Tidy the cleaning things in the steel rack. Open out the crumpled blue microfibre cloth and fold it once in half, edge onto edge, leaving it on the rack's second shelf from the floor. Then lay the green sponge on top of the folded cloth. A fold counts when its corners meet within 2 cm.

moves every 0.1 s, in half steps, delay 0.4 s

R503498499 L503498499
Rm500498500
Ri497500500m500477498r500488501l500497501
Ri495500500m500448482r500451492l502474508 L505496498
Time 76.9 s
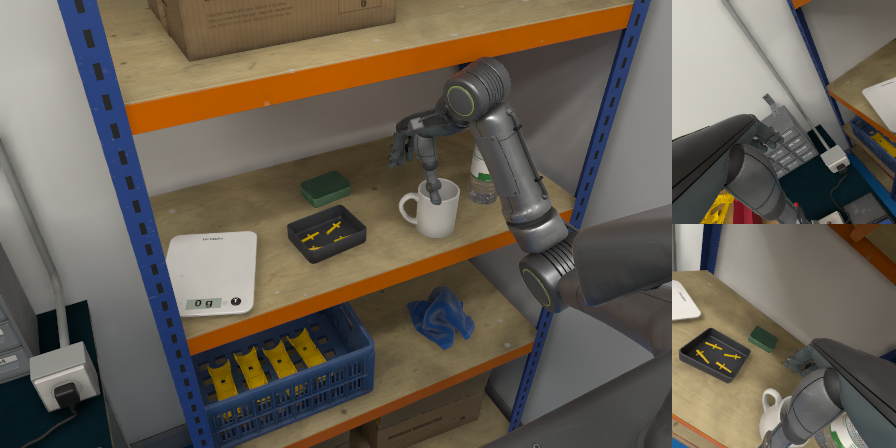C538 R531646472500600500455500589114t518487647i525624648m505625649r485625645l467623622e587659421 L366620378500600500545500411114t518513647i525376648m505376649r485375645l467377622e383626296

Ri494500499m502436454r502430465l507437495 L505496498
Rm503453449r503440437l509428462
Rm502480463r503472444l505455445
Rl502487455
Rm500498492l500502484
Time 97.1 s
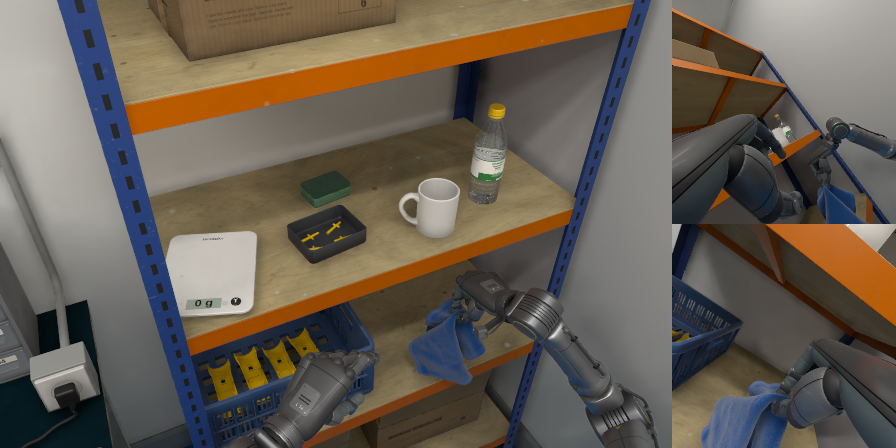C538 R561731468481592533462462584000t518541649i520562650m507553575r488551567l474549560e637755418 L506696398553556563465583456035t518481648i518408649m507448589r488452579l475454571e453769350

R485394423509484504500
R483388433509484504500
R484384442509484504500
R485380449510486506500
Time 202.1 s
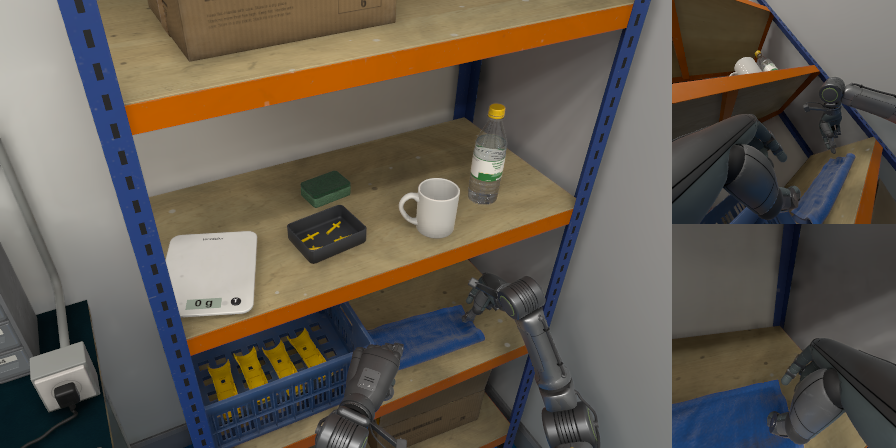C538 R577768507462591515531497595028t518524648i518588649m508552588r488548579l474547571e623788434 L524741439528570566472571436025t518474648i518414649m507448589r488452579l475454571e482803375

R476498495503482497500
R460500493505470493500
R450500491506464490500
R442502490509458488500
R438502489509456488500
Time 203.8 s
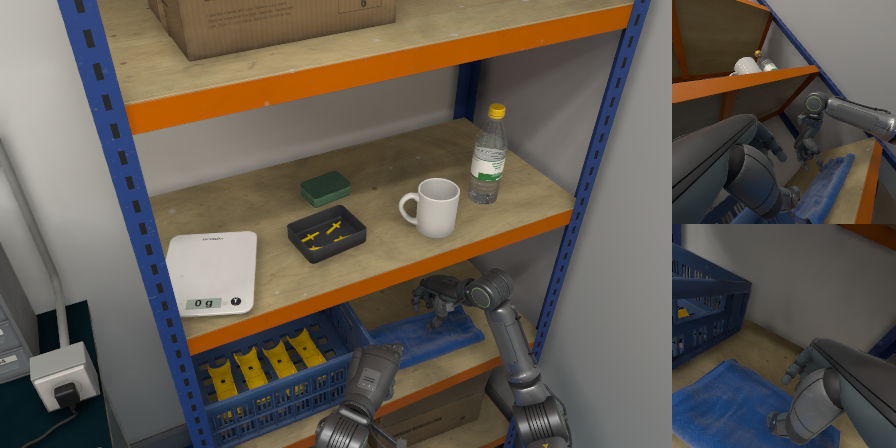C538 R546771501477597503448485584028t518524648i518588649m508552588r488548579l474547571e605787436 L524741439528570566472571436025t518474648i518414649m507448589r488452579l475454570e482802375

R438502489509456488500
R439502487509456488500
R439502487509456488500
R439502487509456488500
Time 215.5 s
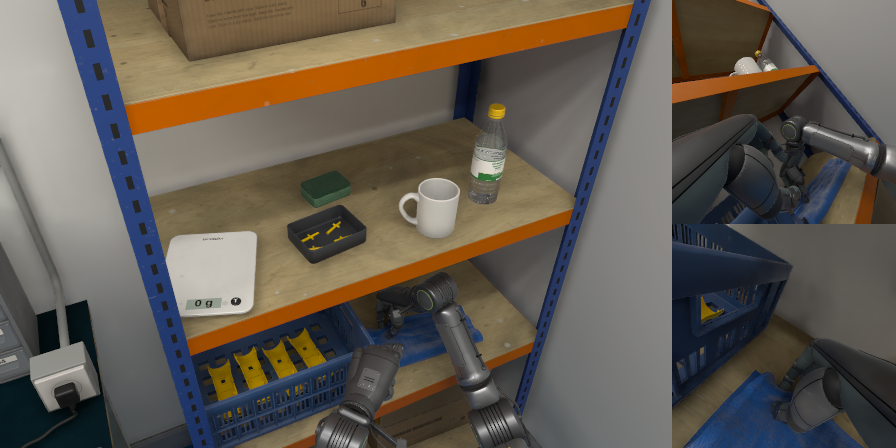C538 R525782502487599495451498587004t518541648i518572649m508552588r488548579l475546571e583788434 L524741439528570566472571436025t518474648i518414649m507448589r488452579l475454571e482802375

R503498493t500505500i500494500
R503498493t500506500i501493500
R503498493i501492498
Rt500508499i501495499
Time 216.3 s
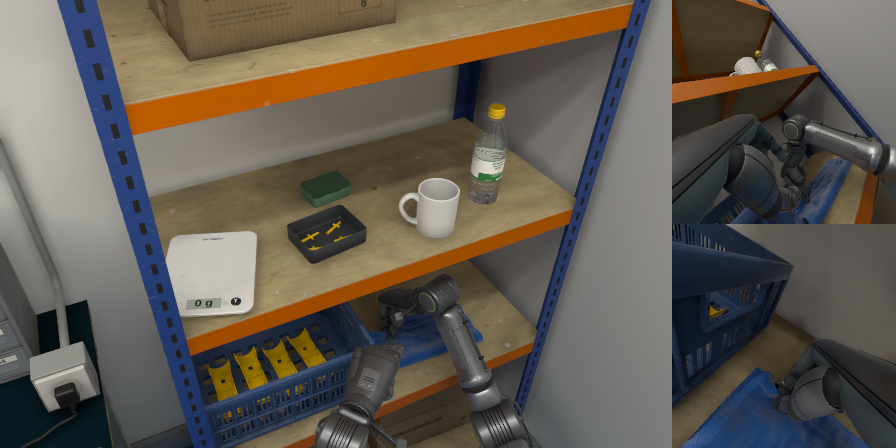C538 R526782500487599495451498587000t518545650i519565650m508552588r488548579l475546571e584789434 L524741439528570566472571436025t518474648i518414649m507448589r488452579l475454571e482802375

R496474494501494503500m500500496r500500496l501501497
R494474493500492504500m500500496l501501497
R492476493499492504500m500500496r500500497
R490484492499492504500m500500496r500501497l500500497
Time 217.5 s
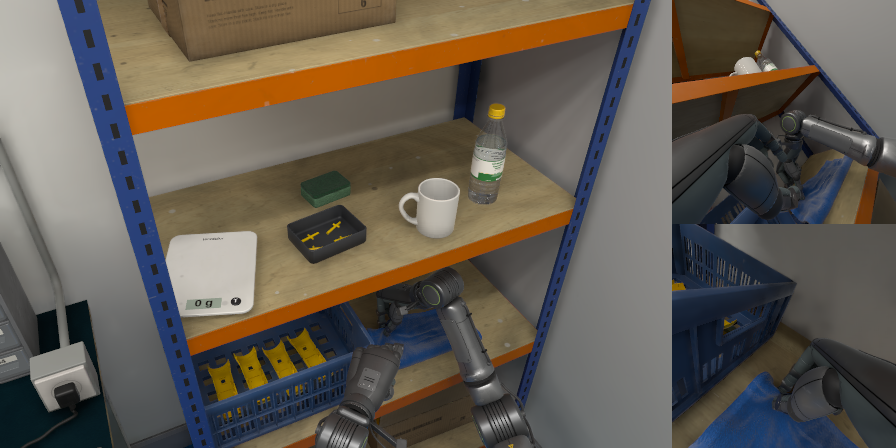C538 R524777498484598493444497582000t518546649i519566651m508552576r488549568l475549562e584785435 L524741439528570566472571436025t518474648i518414649m507448589r488452579l475454571e482802375

hold
R500500496
R501504492
R502508490
R501512492
R500514494
R500514496
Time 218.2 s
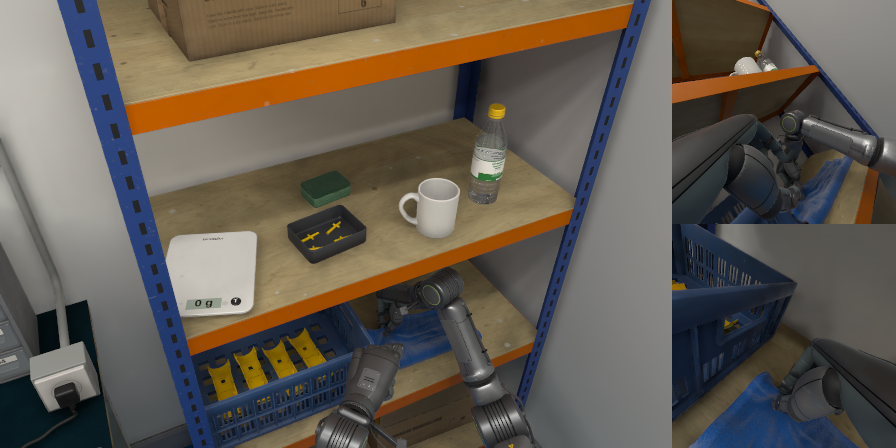C538 R524777498484598493443497582000t518546649i519566651m508553575r488551567l474550560e584785435 L524741439528570566472571436025t518474648i518414649m507448589r488452579l475454571e482802375

R499508497
hold
hold
hold
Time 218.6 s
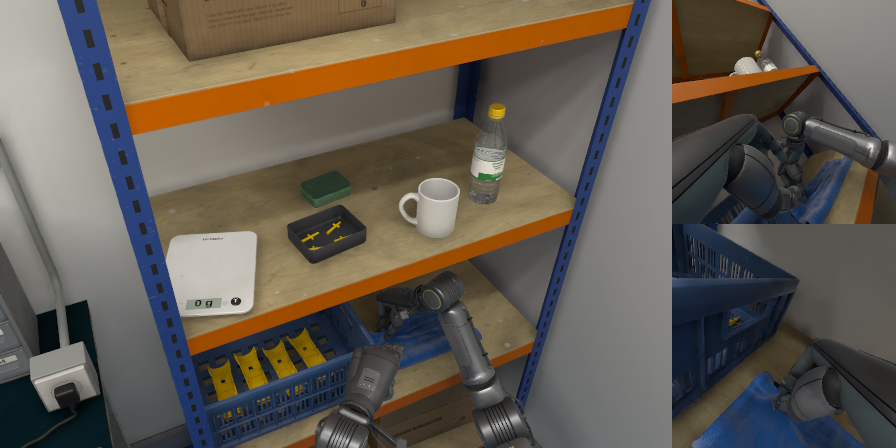C538 R525780497484598493443497582000t518546649i519566651m508553575r488551567l474550560e585788435 L524741439528570566472571436025t518474648i518414649m507448589r488452579l475454571e482802375

R499498502t500513496i502486496m500500501l500500501
R497496503t500499499i501500499m500499506r500498505l500500503
R496496505t500483499i499518500m500499510r500497510l501498508
R494496504t500478499i499522500m500501509r500499507l501497508
R495498507t499479499i498522499m500501505r500499503
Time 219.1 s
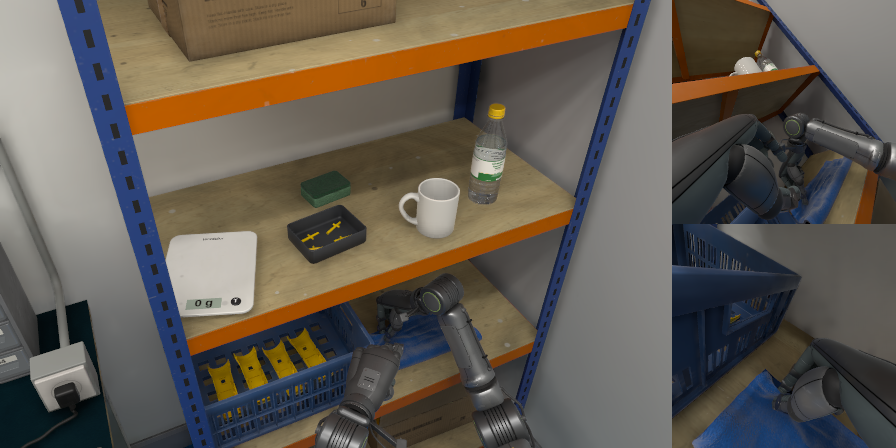C538 R524781497484598493443497582000t518546649i519566651m508553575r488551567l474550560e585789435 L524741439528570566472571436025t518474648i518414649m507448589r488452579l475454571e482802375

R493498506t499490499i499509498m500500503r500500502l501499503
R495498507i500501499r500499503l500500502
R494496504
R496498505m500499502r500500502l500500501
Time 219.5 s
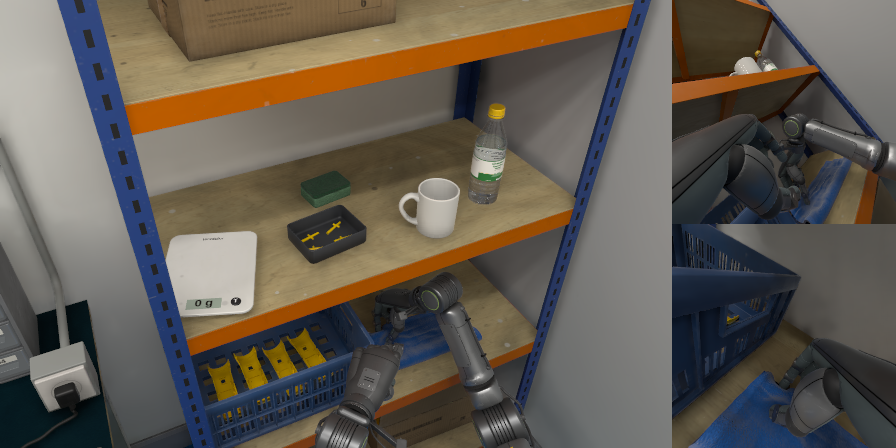C538 R524781498484598492443497582025t518527648i518586650m508553585r488549575l474547569e584788435 L524741439528570566472571436025t518474648i518414649m507448589r488452579l475454571e482802375

R496496505
R495496507
R493494506
R493494506
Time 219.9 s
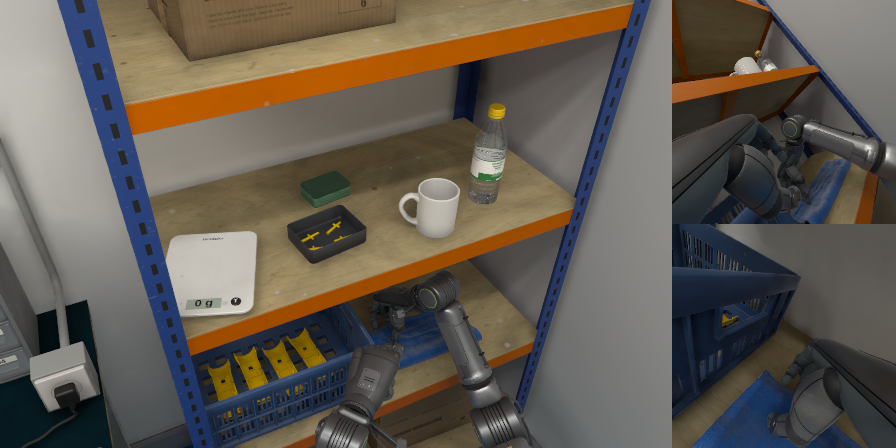C538 R523781499484598492443497582029t517523647i518587649m508552587r488548578l474547571e583787434 L524741439528570566472571436025t518474648i518414649m507448589r488452579l475454571e482802375

R494490504
R496474505
R499458502502502501500
R515440495504512501500
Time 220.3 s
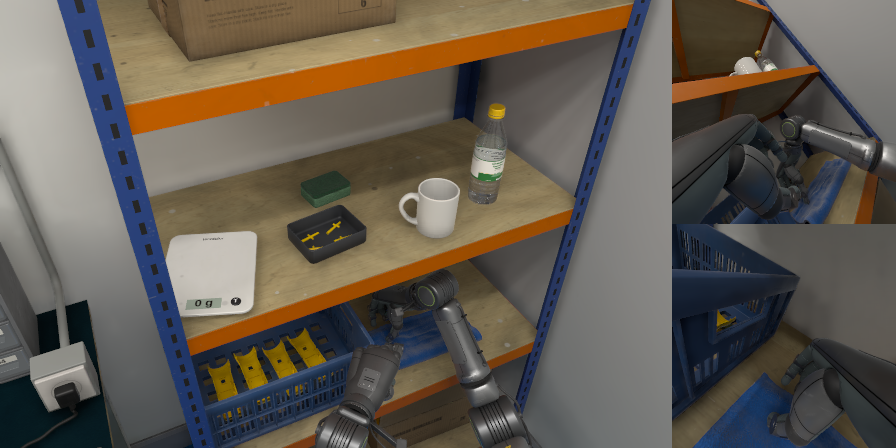C538 R522781501484598492443497582028t517523647i518587649m508552588r488548578l474547571e582785434 L524741439528570566472571436025t518474648i518414649m507448589r488452579l475454571e482802375

R532432489506522502500
R542436486507528503500
R542448486507526503500
R528468489506518502500
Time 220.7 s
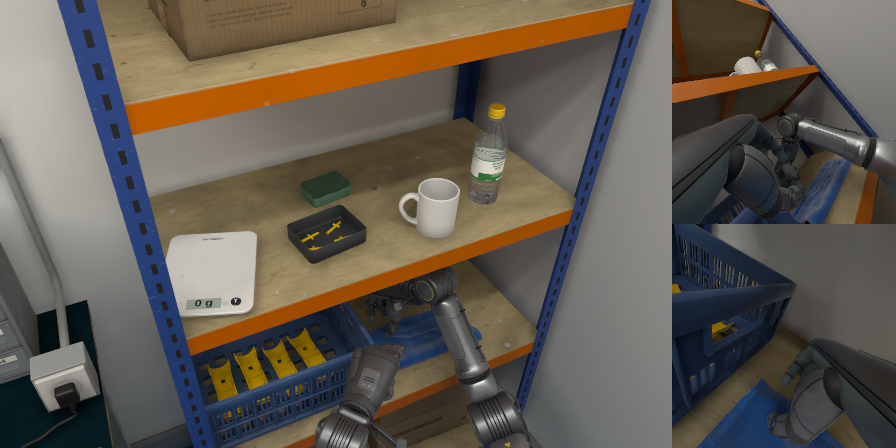C538 R522775501483598493445496583028t517523647i518587649m508552588r488548578l474547571e581781434 L524741439528570566472571436025t518474648i518414649m507448589r488452579l475454571e482802375

hold
R503494497
hold
R499496497
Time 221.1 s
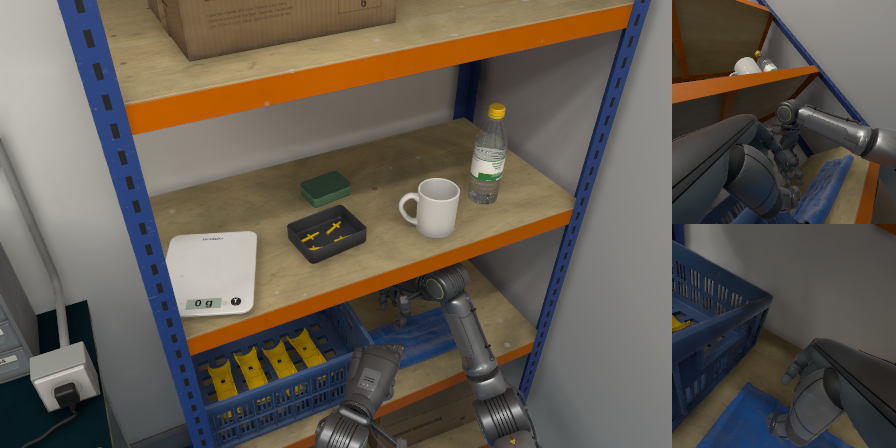C538 R529766500481598500458492591028t517523647i518587649m508552588r488548578l474547571e585779435 L524741439528570566472571436025t518474648i518414649m507448589r488452579l475454571e482802375

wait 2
R503500475502494501500t501497501i500504500 L482490480504498500500
R509504450505490504500t501493501i500507500 L462480460511498500500
R516508420510484506500t500490501i499510500 L448474441516496502500
R521512401512480507500t500489500i500511500 L444476433518498503500
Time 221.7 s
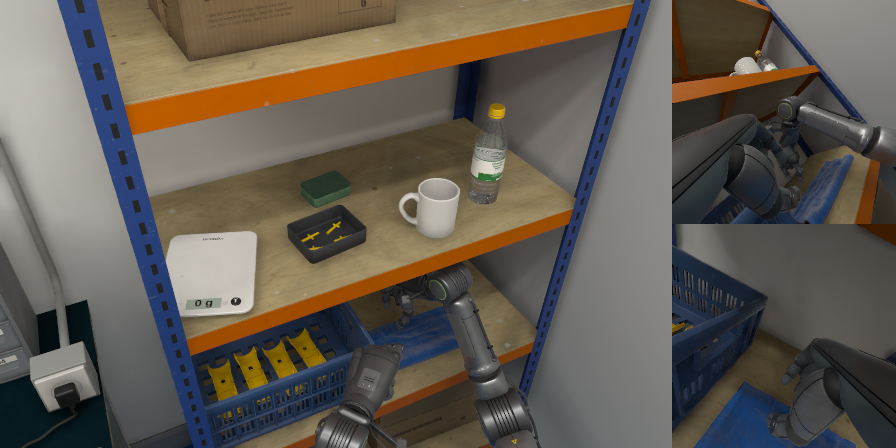C538 R529765500481598501459491591028t517523647i518587649m508552588r488548578l474547571e585779435 L524741439528570566472571436025t518474648i518414649m507448589r488452579l475454571e482802375

R525514385514478508500t500489500i500511500 L446480430518498503500
R525518379515478506500t500489500i500511500 L444484427518498505500
R523520374515478506500 L448488424518496505500
R523520374516478504500 L452492424517496506500
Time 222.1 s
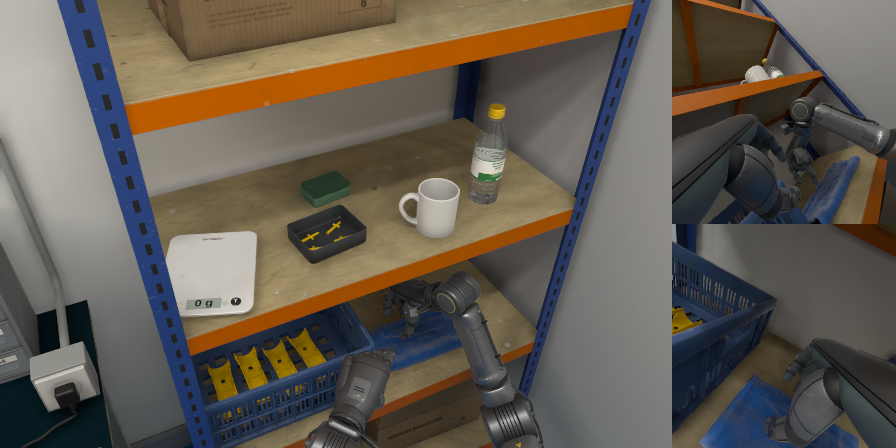C538 R531766489478597505453485587043t518514649i518597650m508552588r488548578l474547571e592788436 L517737431526565572473576441025t518474648i518414649m507448589r488452579l475454571e476804374

R521520373514478503500 L459496428515498506500
R518522374512478502500 L468498438512498507500
R516524375512480502500 L479500460
R516526375510480502500 L491500479503500503500
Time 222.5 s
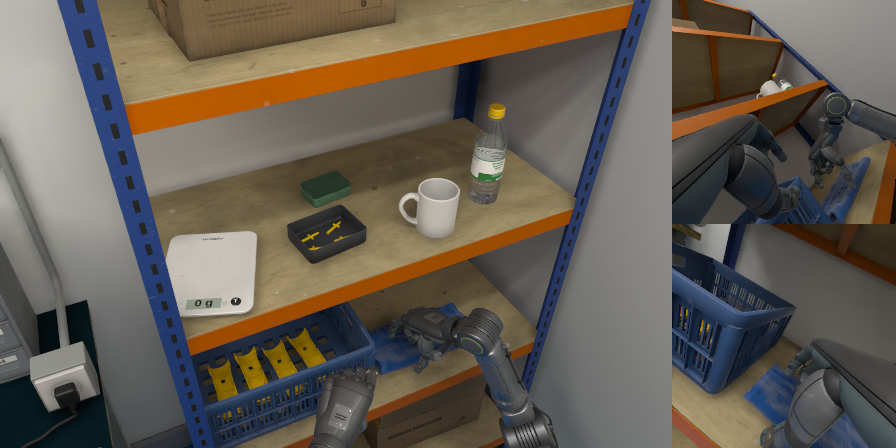C538 R535770468473596512444474578059t518503649i518608650m508552588r488548578l474547571e605799434 L507735419523557579472582449025t518474648i518414649m507448589r488452579l475454571e465805372

R514528381510480502500
R511530388508482501500
R507528409506484500500
R506522429503488499500
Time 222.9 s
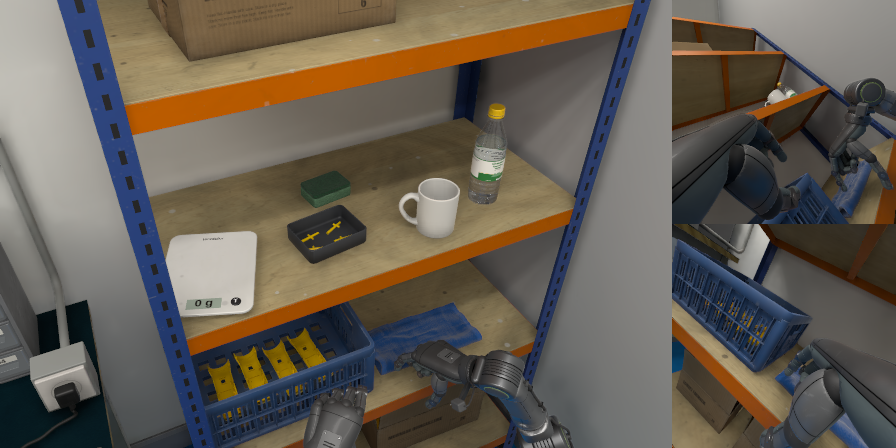C538 R538774447470594518436466569059t518503649i518608650m508552588r488548578l474547571e615804433 L503735411521553582470583454025t518474648i518414649m507448589r488452579l475454571e458806371

R504512456501492498500
hold
hold
hold
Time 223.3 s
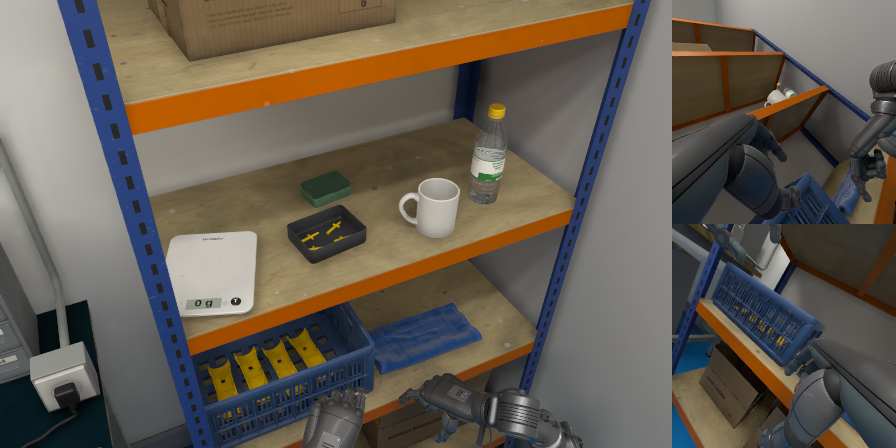C538 R540779431467592520430462561059t518503649i518608650m508552588r488548578l474547571e620806431 L503735411521553582470583454025t518474648i518414649m507448589r488452579l475454571e458806371

hold
L499496497
R501492498 L499492497
R501484498e503492497 L499486497e503492499
R499476497e503484497 L501476498e502484501
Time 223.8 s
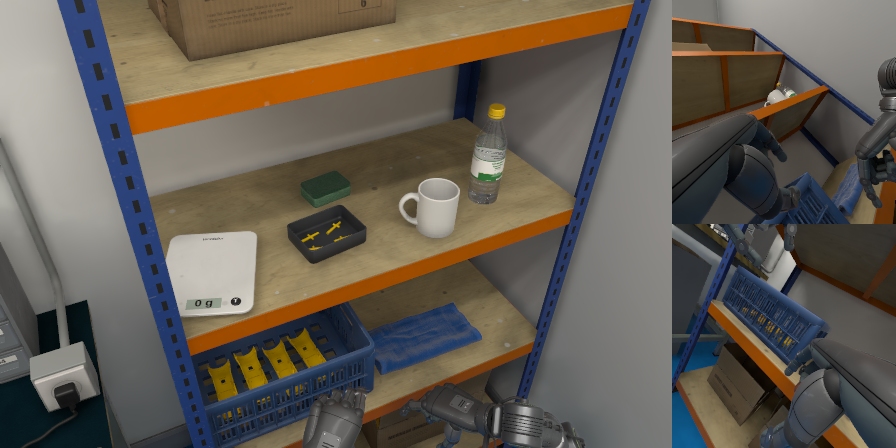C538 R540780428468593519429463560059t518503649i518608650m508552588r488548578l474547571e620806431 L503735411521553582470583454025t518474648i518414649m507448589r488452579l475454571e458806371

R499468497e503476497 L501468498e505476498
R499462497e501470498 L499462497e503470499
R499454497e501460498 L499454497e501462498
R499446497e501454498 L499446497e500454500
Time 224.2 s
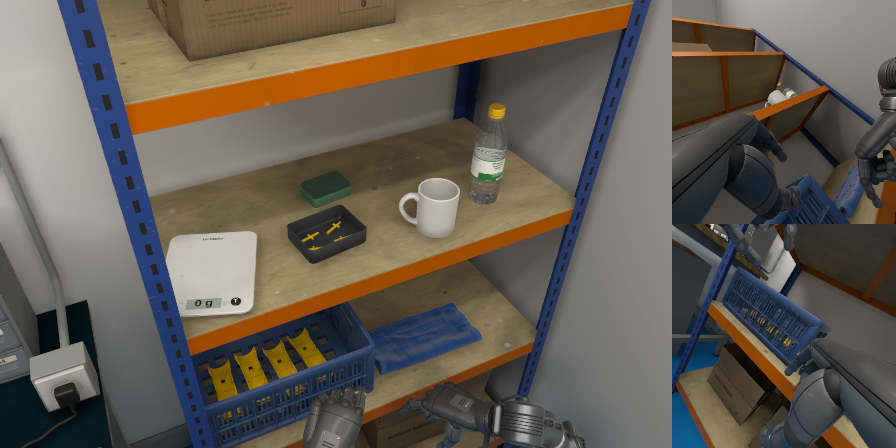C538 R540778428468593519429463560059t518503649i518608650m508552588r488548578l474547571e621804431 L503733411521553582470583454025t518474648i518414649m507448589r488452579l475454571e458804371

R501440498e500448500 L499440497e500446500
R500432500e499440502 L499432497e497438501
R501426498e499434504 L499426497e495432502
R499430497e499438502 L499430497e496436500
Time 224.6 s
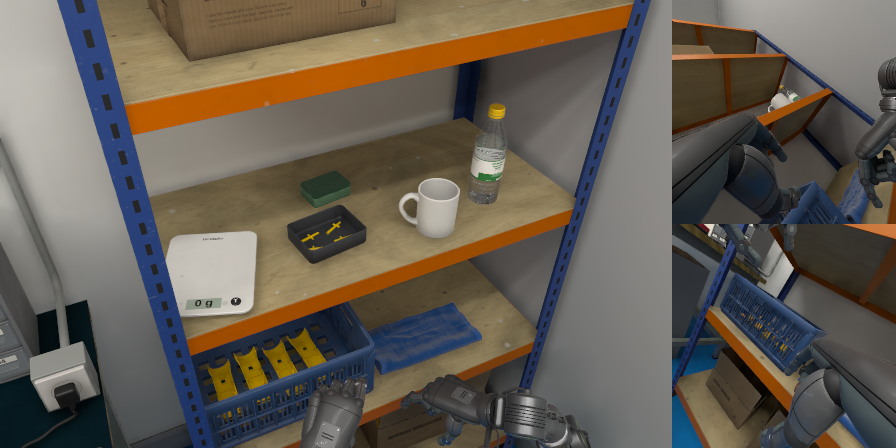C538 R540770428468593519429463560059t518503649i518608650m508552588r488548578l474547571e621797431 L503725411521553582470583454025t518474648i518414649m507448589r488452579l475454571e458796371

R499436497e500446500 L499438497e500444500
R498440499e500448500 L499442497e501448498
R498442499e501450498 L501442498e503450499
R499442497e501450498 L501442498e503450499
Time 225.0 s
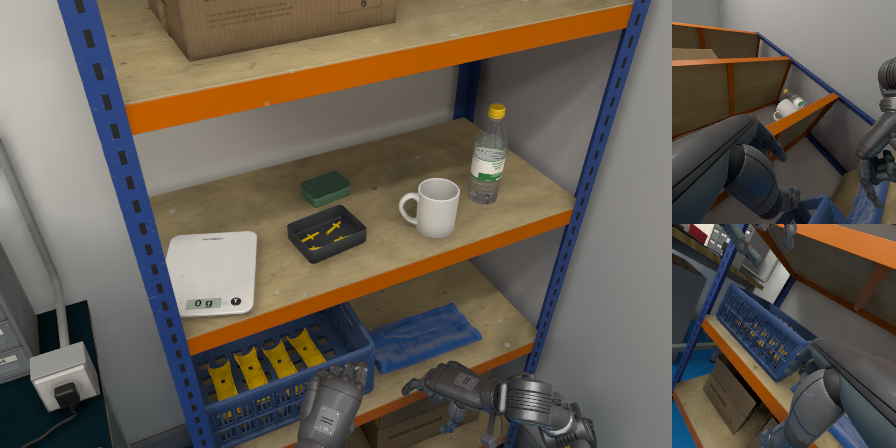C538 R540759428468593519429463560059t518503649i518608650m508552588r488548578l474547571e621785432 L503713411521553582470583454025t518474648i518414649m507448589r488452579l475454571e457784371

R499442497e501450498 L499442497e503450499
R499442497e501450498 L499442497e501450498
R499442497e501450498 L499442497e501450498
R501440498e501448498 L499442497e500448500
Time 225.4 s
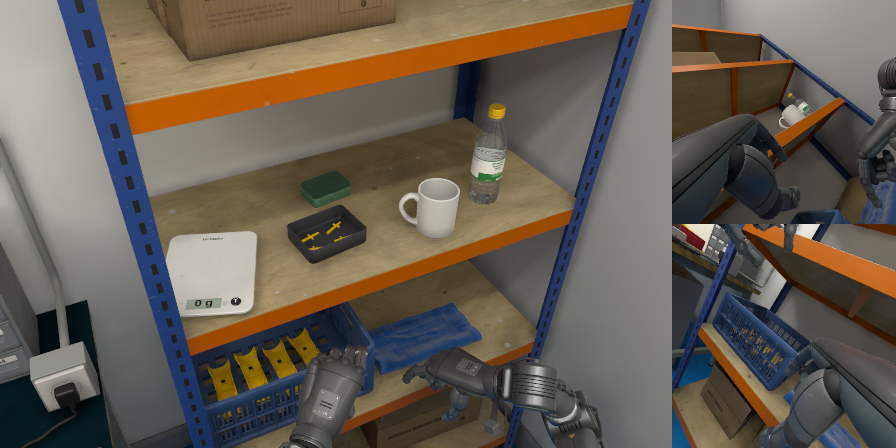C538 R540749428468593519429463560059t518503649i518608650m508552588r488548578l474547571e620775432 L503704411521553582470583454025t518474648i518414649m507448589r488452579l475454571e457774371

R501440498e503448499 L499440497e500448500
R499438497e500446500 L499440497e500446500
R499438497e500448500 L499438497e500446500
R499442497e501450498 L499442497e503450499
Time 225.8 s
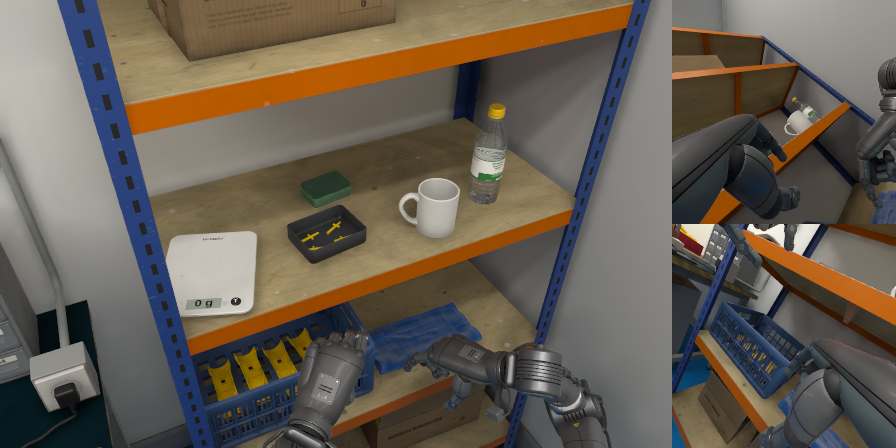C538 R540739428468593519429463560059t518503649i518608650m508552588r488548578l474547571e620765432 L503694411521553582470583454025t518474648i518414649m507448589r488452579l475454571e457764371

R499442497e501450498 L499442497e503450499
R499442497e501450498 L499442497e503450499
R499440497e500448500 L500440496e500448500
R499440497e500448500 L500440496e500448500
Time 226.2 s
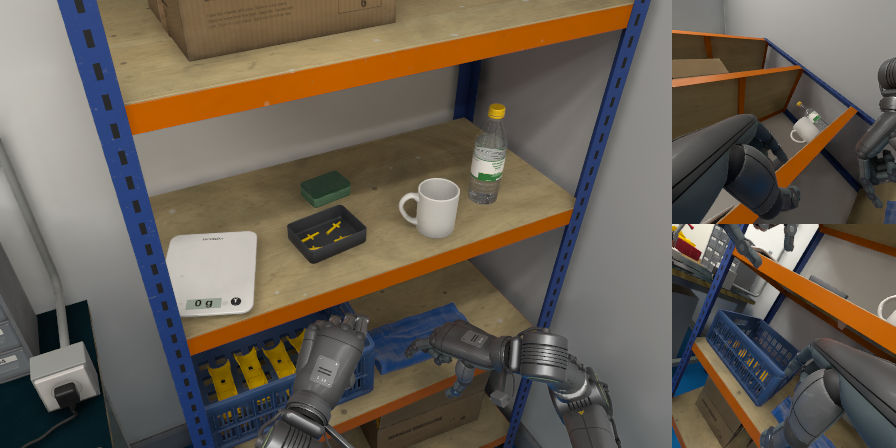C538 R540728428468593519429463560059t518503649i518608650m508552588r488548578l474547571e620754432 L503683411521553582470583454025t518474648i518414649m507448589r488452579l475454571e457754371

R499440497e501448498 L500440496e500448500
R499440497e501450498 L499442497e501450498
R499442497e501450498 L499442497e501450498
R499440497e501448498 L499440497e500448500
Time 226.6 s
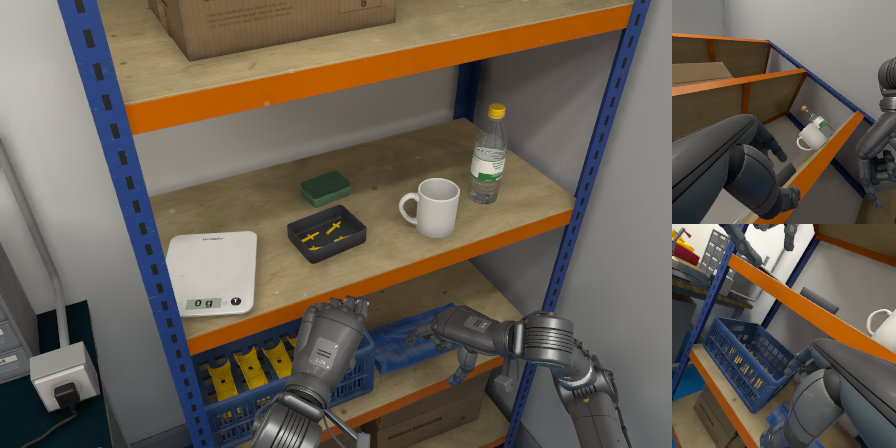C538 R540719428468593519429463560059t518503649i518608650m508552588r488548578l474547571e620745432 L503674411521553582470583454025t518474648i518414649m507448589r488452579l475454571e457744371

R499442497e501450498 L499442497e503450499
R499440497e501450498 L499442497e501450498
R499442497e501450498 L499442497e503450499
R499440497e501448498 L499440497e500448500
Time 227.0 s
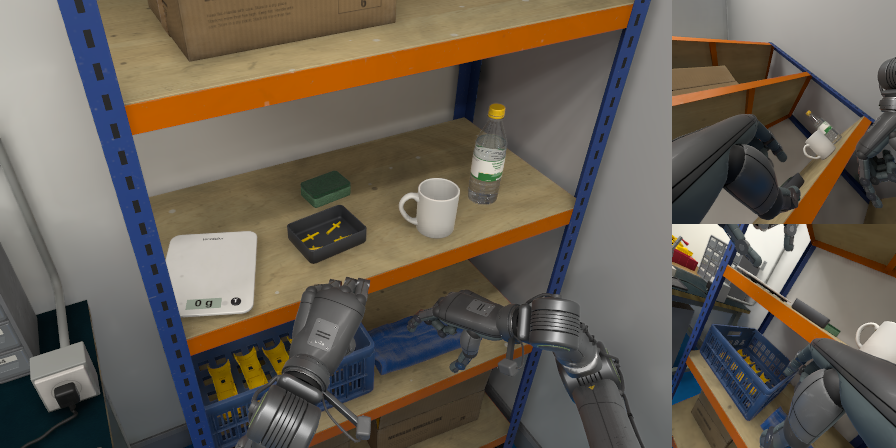C538 R540709428468593519429463560059t518503649i518608650m508552588r488548578l474547571e620735432 L503664411521553582470583454025t518474648i518414649m507448589r488452579l475454571e457734371

R499440497e501448498 L499440497e500448500
R499442497e501450498 L500442496e501450498
R499440497e501450498 L500440496e501448498
R499442497e501450498 L500442496e503450499
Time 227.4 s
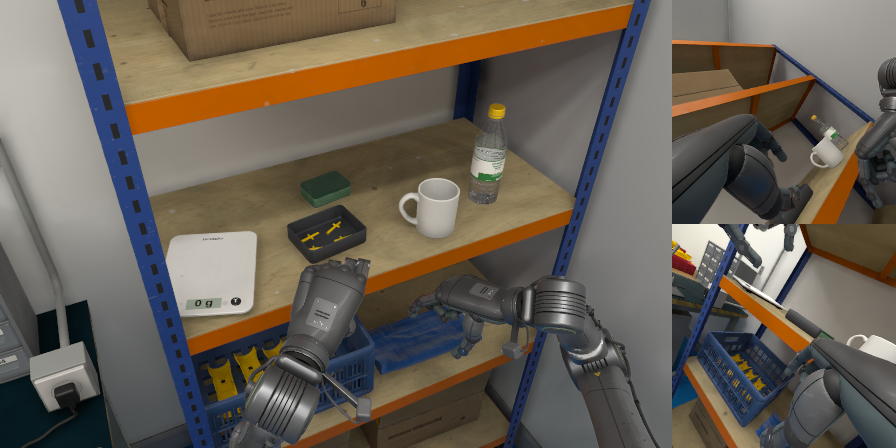C538 R540699428468593519429463560059t518503649i518608650m508552588r488548578l474547571e620725432 L503654411521553582470583454025t518474648i518414649m507448589r488452579l475454571e457724371

R499444497e501454498 L499446497e503454499
R499452497e502460494 L499452497e506462496
R499460497e502468494 L499460497e506470496
R499468497 L499468497e503476499
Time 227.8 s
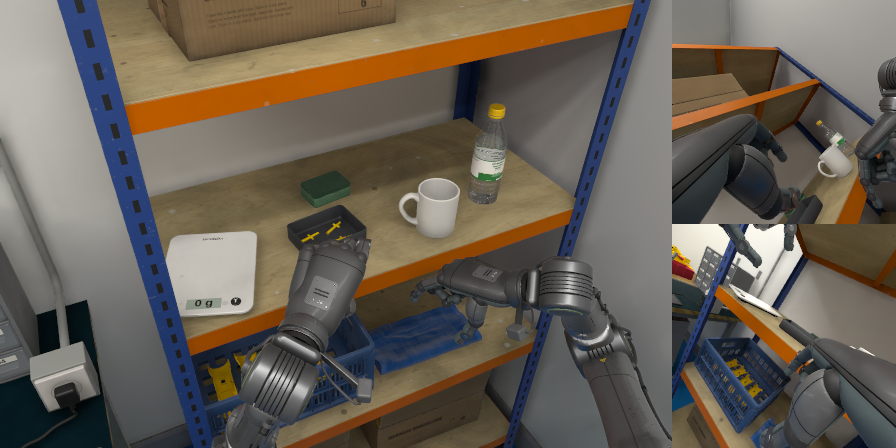C538 R540689428468593519429463560059t518503649i518608650m508552588r488548578l474547571e620715432 L503644411521553582470583454025t518474648i518414649m507448589r488452579l475454571e457714371

R499476497 L499476497e500482500
R499484497 L499484497
hold
hold
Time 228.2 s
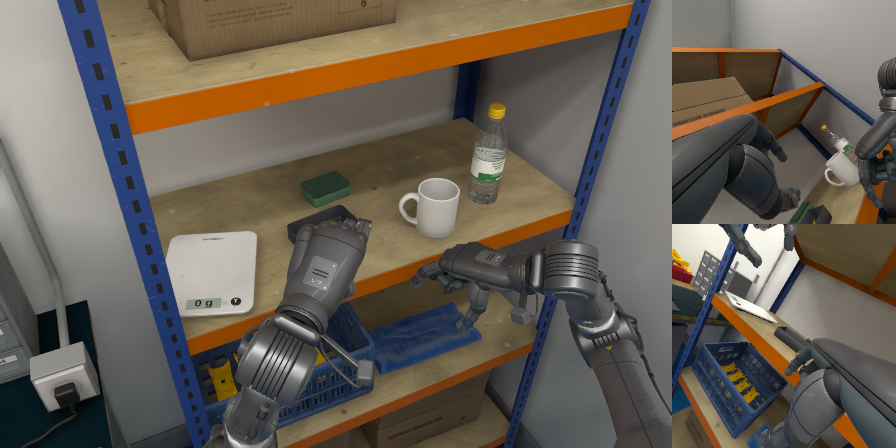C538 R540682429468593519429463560059t518503649i518608650m508552588r488548578l474547571e621708431 L503637411521553582470583454025t518474648i518414649m507448589r488452579l475454571e458708371

hold
hold
R500490496e503500497 L500492496e503500499
R500480496e503490497 L500482496e500490500
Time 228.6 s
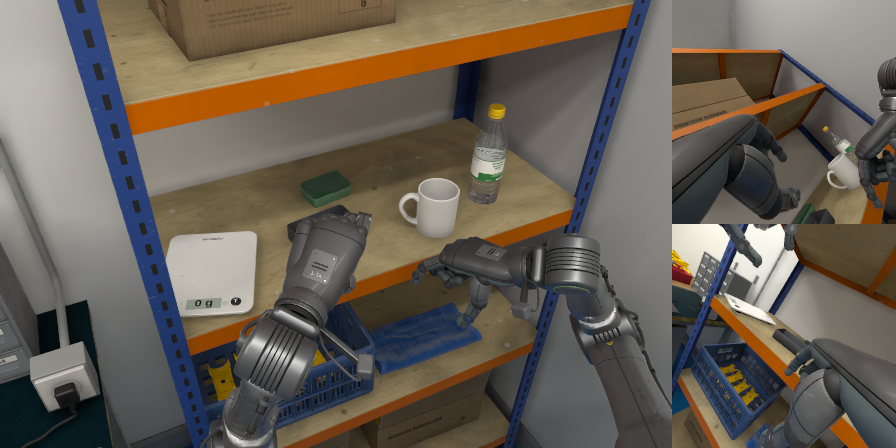C538 R540680429468593519429463560059t518503649i518608650m508552588r488548578l474547571e620706431 L503635411521553582470583454025t518474648i518414649m507448589r488452579l475454571e458706371

R500468496e503476497 L500468496e503476499
R499456497e501464498 L499456497e501464498
R499442497e500452500 L499442497e500450500
R499432497e499440502 L499432497e496438500
R499424497e499434504 L500426496e493430502
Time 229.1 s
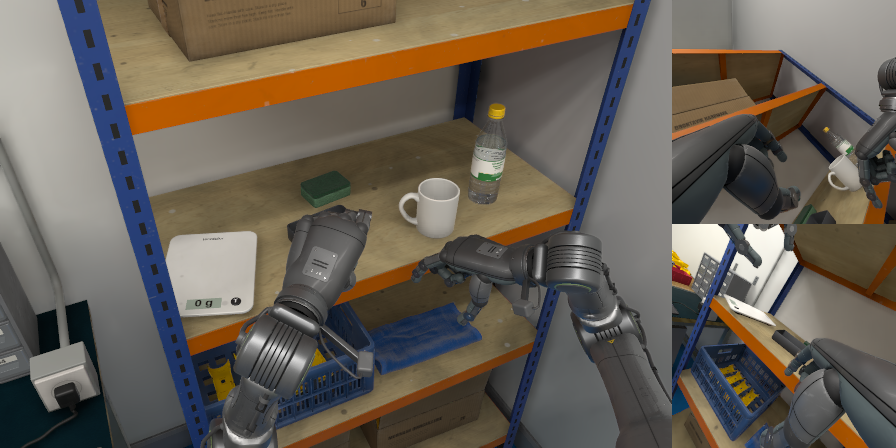C538 R540678428467593519429463560059t518503649i518608650m508552588r488548578l474547571e621704431 L503633411521553582470583454025t518474648i518414649m507448589r488452579l475454571e458703371

R499430497e499440502 L500432496e496438500
R499434497e500444500 L500436496e498442499
R499440497e500450500 L499440497e498448499
R499442497e501452498 L499442497e499450497
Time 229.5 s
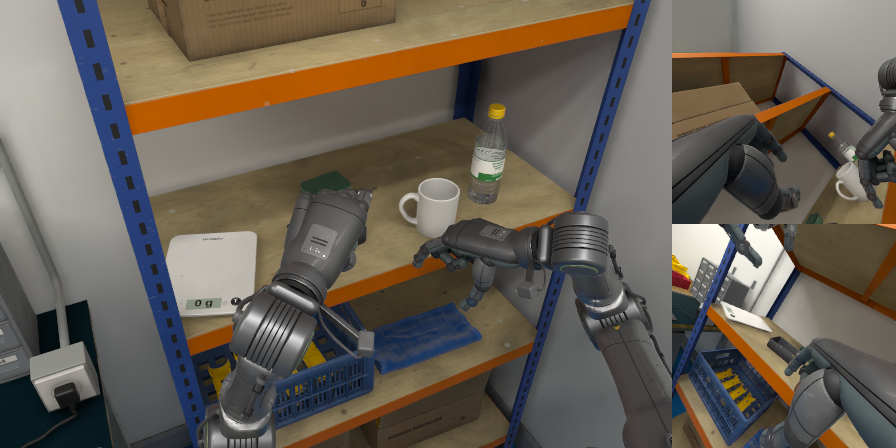C538 R540667428468593519429463560059t518503649i518608650m508552588r488548578l474547571e621693431 L503622411521553582470583454025t518474648i518414649m507448589r488452579l475454571e458692371

R499442497e500450500 L497440497e498450499
R500442496e501452498 L497442497e501452498
R500442496e501450498 L500442496e501450498
R500440496e500450500 L500442496e501450498
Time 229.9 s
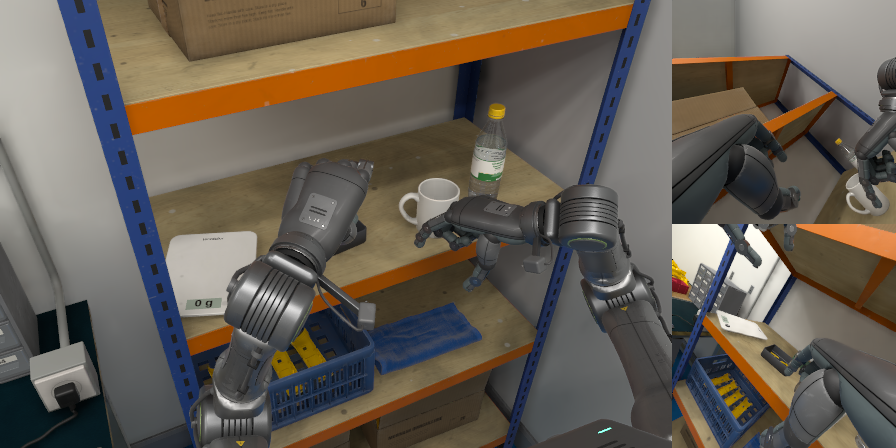C538 R540656429468593519429463560059t518503649i518608650m508552588r488548578l474547571e621682432 L503611411521553582470583454025t518474648i518414649m507448589r488452579l475454571e458682371

R499440497e498450499 L500440496e501448498
R499440497e498450499 L499442497e501450498
R499444497e499454497 L499444497e503454499
R499452497e501462496 L499452497e506462496
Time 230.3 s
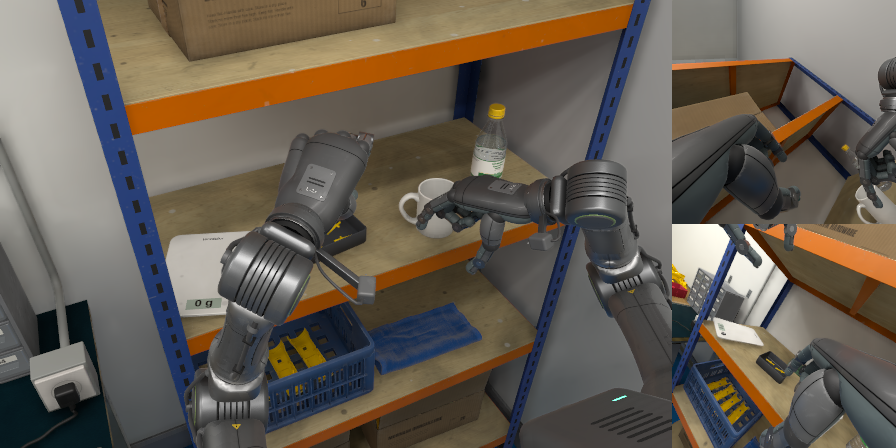C538 R540646428468593519429463560059t518503649i518608650m508552588r488548578l474547571e621672432 L503601411521553582470583454025t518474648i518414649m507448589r488452579l475454571e458672371

R499464497e502474494 L500464496e506474496
R500478496 L500480496
hold
hold
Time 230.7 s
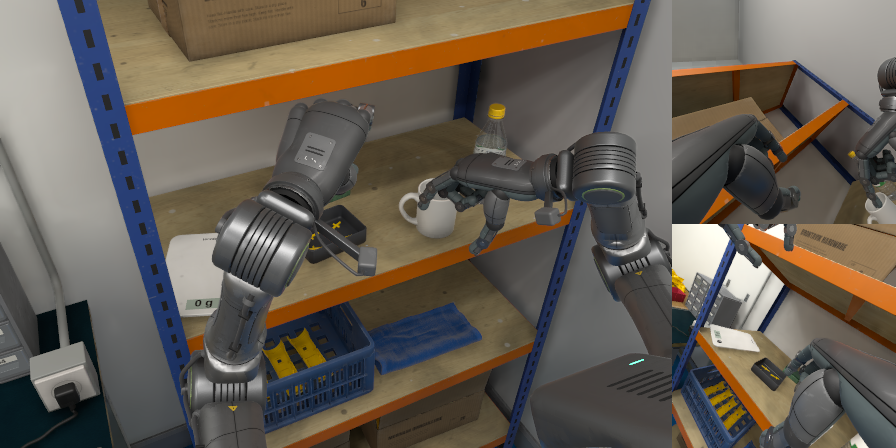C538 R540637429468593519429463560059t518503649i518608650m508552588r488548578l474547571e621663431 L503592411521553582470583454025t518474648i518414649m507448589r488452579l475454571e458663371

hold
hold
R485498518500500504500
R468502543499502508500
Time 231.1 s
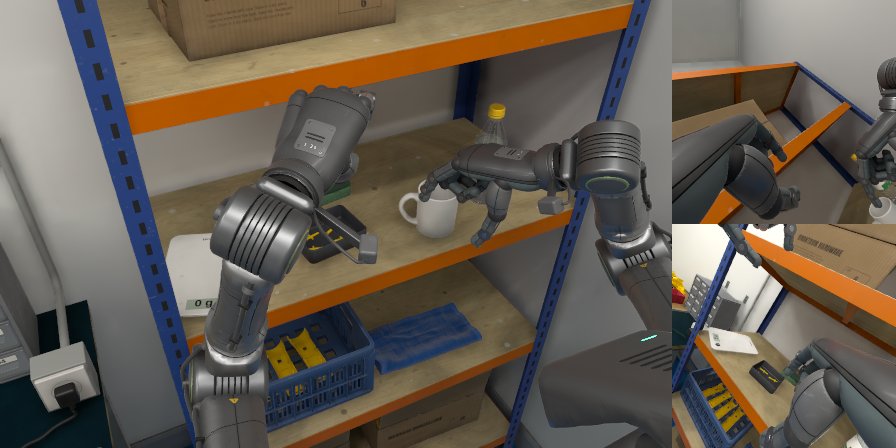C538 R541635429468593519429463560059t518503649i518608650m508552588r488548578l474547571e621661431 L503590411521553582470583454025t518474648i518414649m507448589r488452579l475454571e459661371

R448508574498504512500
R436510593497506514500
R427514605499508515500
R426516609501510513500 L498496495
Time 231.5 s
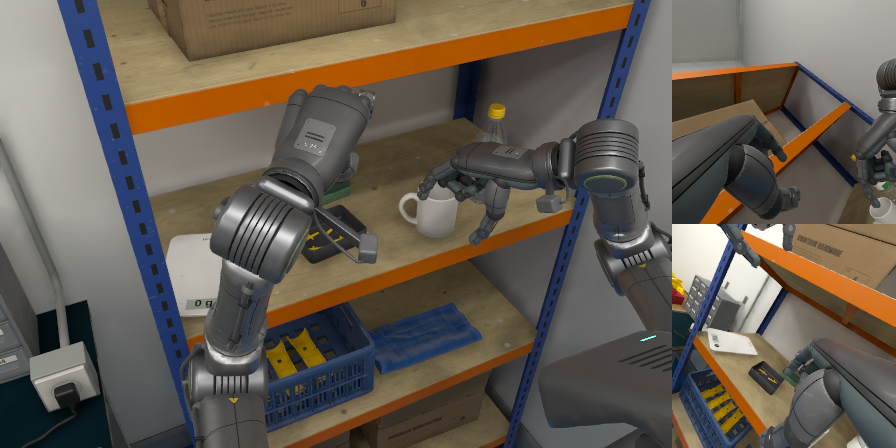C538 R538635432466592519430462560059t518503649i518608650m508552588r488548578l474547571e619663431 L503590411521553582470583454025t518474648i518414649m507448589r488452579l475454571e459661371

R423518610504512512500
R423518610506514513500
R425520611506514511500
R427524611508516507500
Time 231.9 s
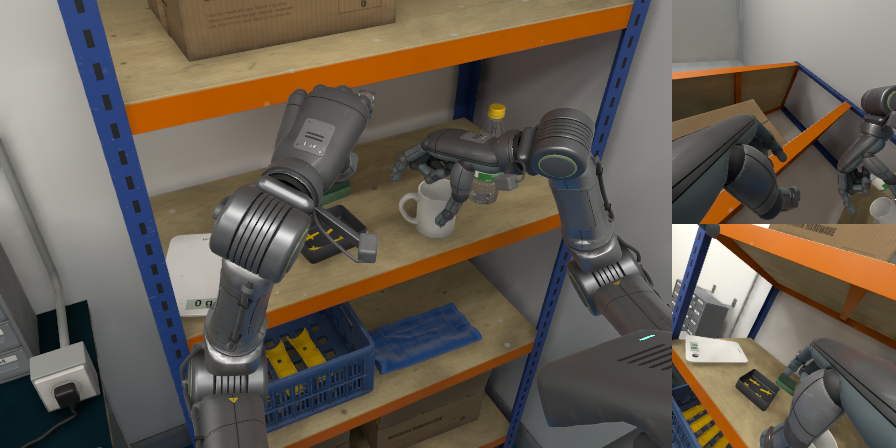C538 R526637449460590518435458563059t518503649i518608650m508552588r488548578l474547571e607673429 L503590412521553582470583454025t518474648i518414649m507448589r488452579l475454571e459661371

R429526612508516501500
R433530613506518496500
R438534616504518489500
R447538617501518481500
